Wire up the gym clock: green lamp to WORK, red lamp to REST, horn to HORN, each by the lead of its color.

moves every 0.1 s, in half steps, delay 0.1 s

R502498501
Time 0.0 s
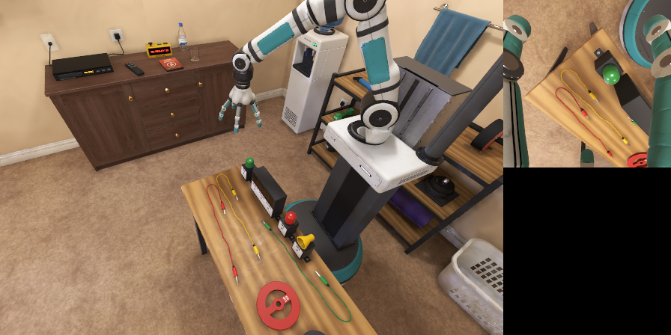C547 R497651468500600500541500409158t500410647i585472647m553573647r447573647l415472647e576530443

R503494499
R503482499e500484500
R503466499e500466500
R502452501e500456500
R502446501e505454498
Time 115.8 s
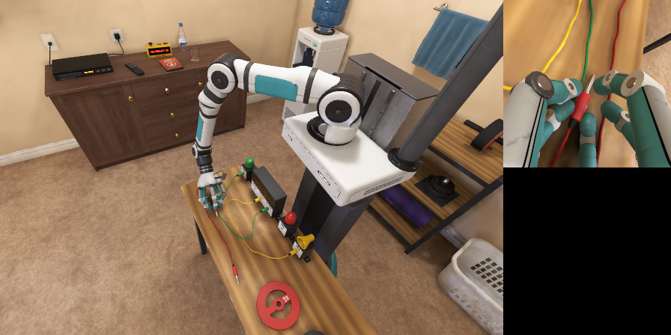C547 R471722399526565428404524487029t500478647i522493647m513518647r488519646l481491647e484584432

Rt500499500i499501500m500499500r499499500l498503500
Rt500498501r498499501l496503502
hold
Rr498499501l496504502
Rr498499501l496504502
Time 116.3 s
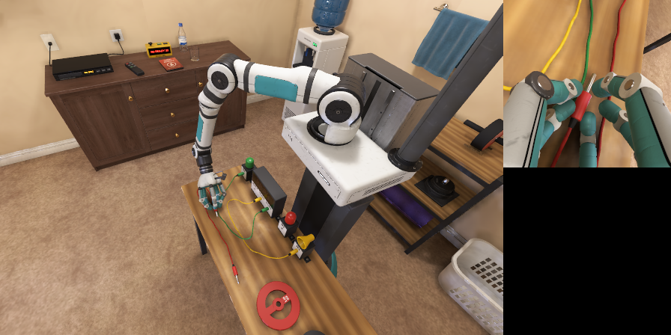C547 R471722399526565428404524487027t500478647i521494646m513517646r488518647l482491646e484585432

R503500499500498500500l495505501
R503496499500496500500
R503492499499492502500r498498500l495505501
R506486501499484502500l495505501
R508478502500478500500
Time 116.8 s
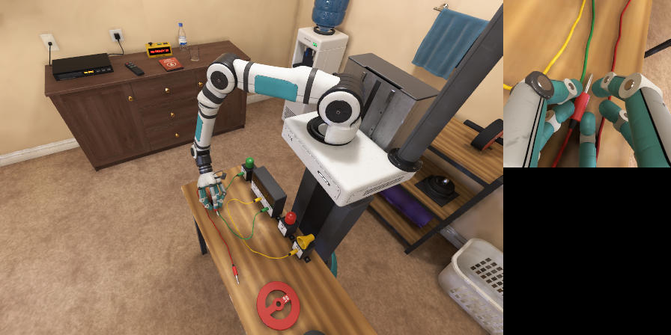C547 R471721399529565430405524482028t500478647i521494646m513517646r487519648l478493647e484584431

R511474504500470500500r499497499l499504500
R516472504498464499500l502503499
R518474505500462500500r499496498
R519476506500462500500r500496498l504502498
R522480506500462500500l505501498
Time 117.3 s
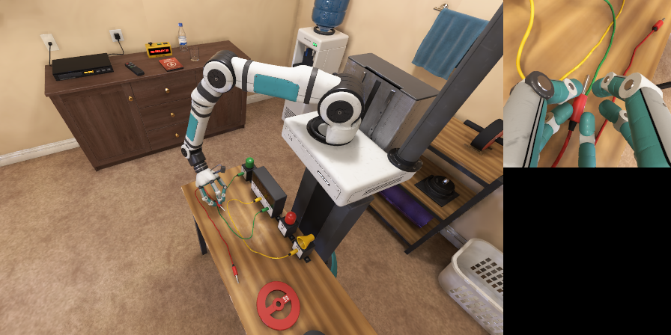C547 R475714401549565442414524454028t500478647i521494646m513517646r487518647l475495648e482580426

R524482507500462500500
R526484508500462500500l505502498
R526488508500462500500l505503498
R527492509500462500500
R526492510500462500500l504503498
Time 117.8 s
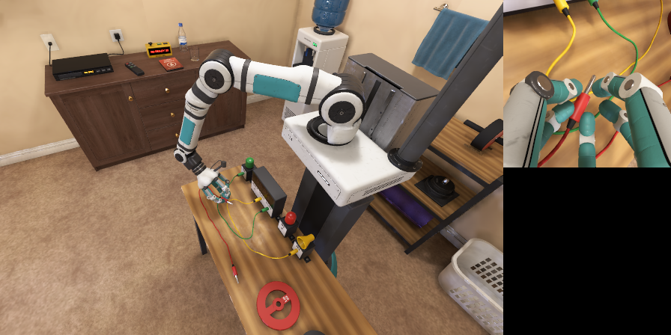C547 R482711404567565463436523427028t500478647i521494646m513517646r487518647l479493647e480577419

R526494510500462500500
R527496509501462498500r500496499l503503498
R529498510501462498500l503503498
R529498510500462500500
R531500511500462500500
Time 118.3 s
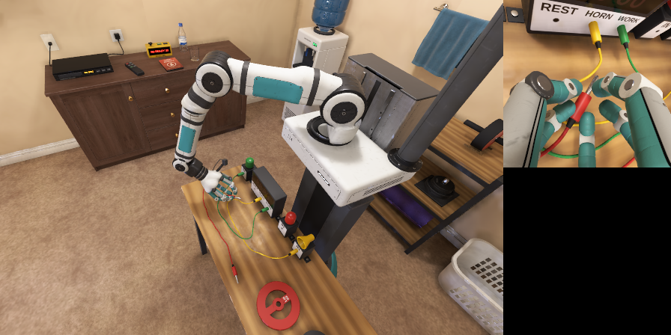C547 R489710407576564488466524409028t500478647i521494646m513517646r487518647l481493646e479575410

R531502511502464501500l501504498
R530504512502462501500l501504499
R528506511500462500500r501496498
R528506511500462500500l500504500
R528506511500464500500
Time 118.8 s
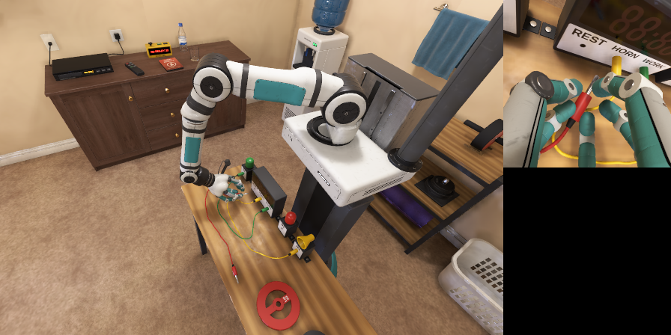C547 R497711411575564516500524403027t500478647i521494646m513517646r487518647l481493646e478573401

R525506509500466500500
R523508508500470500500r500496499
R517506507500478500500
R510504506500486500500l500504499
R507500504499492502500
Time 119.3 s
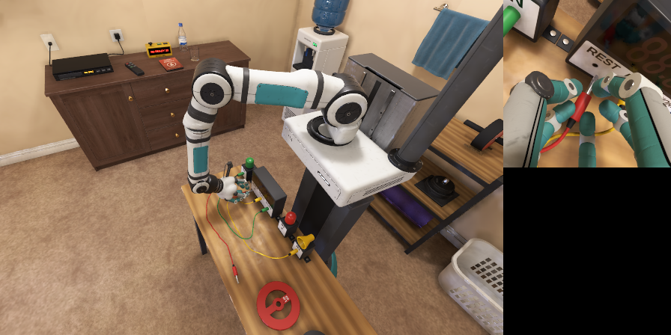C547 R502713414568564535526523406027t500478647i521494646m513517646r488517646l480493646e478573394

hold
Rl501504499
hold
hold
R505500503499500502500
R509500505498498503500
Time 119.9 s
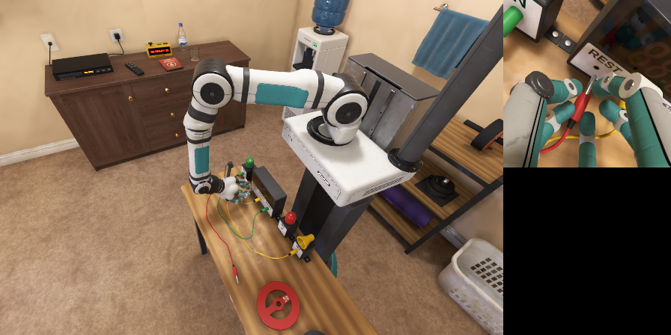C547 R503713414567565536528523407027t500478647i521494646m513517646r488517646l479493646e478572393

R510500506497498505500l502504499
R512498507496498507500
R512498507
R510498506
R510498506
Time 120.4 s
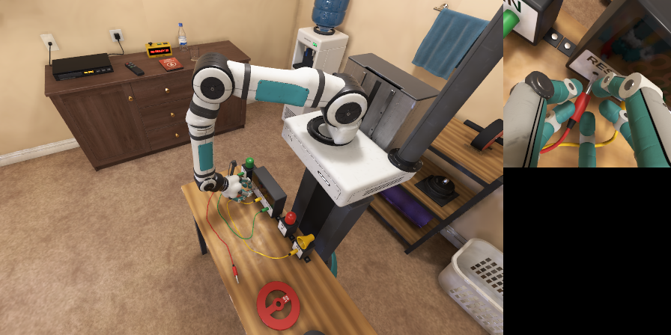C547 R505714416564568536528522407027t500478647i521494646m513517646r488517646l479493647e479570394

R510498506
R509498505
R509498505r499496499
R507498504
R508496502t500498500i502499500m501502500r498498499l500503499
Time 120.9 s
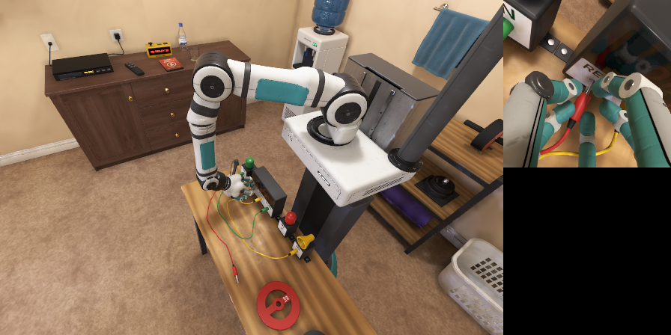C547 R508713417564568536528522407027t500478647i521494646m513517646r487517647l479493647e479569395

R508496502
R507496504l500503499
R507496504t500497500i503499500m502503500r498500499l498502499
Rt500498500i501499500m501502500l499501499
R503498502503500499500t500496500i504499500m502504500r496504500l496500500
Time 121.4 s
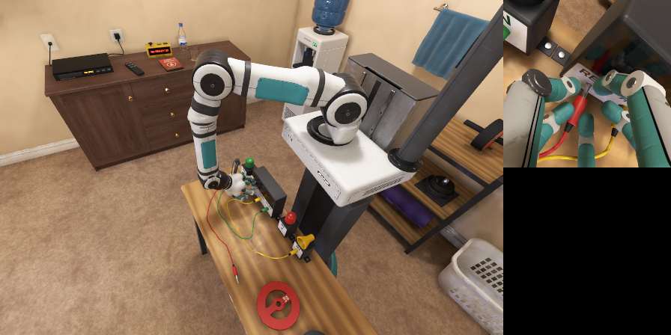C547 R509712418564568536528522407032t500475647i523493646m514520646r485518646l477494646e479568396

R503498502504500498500t500499500i502499500m501502500r497503500l497500500
R500498500505500491500t500496500i505498500m503504500r496506501l494498500
R498498499505500487500t500496500i506498501r498505501l494497500
R500498500505500491500l496497501
R500498500502500497500r500502500l499498500
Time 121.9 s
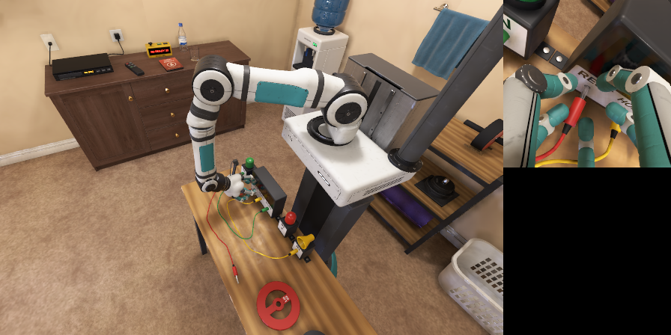C547 R509712418568562538530524408044t500470647i529491647m517524646r481524646l471492646e478571395

Rl500499500
hold
R500500500
R490506494501500498500
R477512487503502495500t500502500i498501500m499499500r501499500l501500500
R472514484504502493500t500506500i495502500m497496500r503496500l504501500
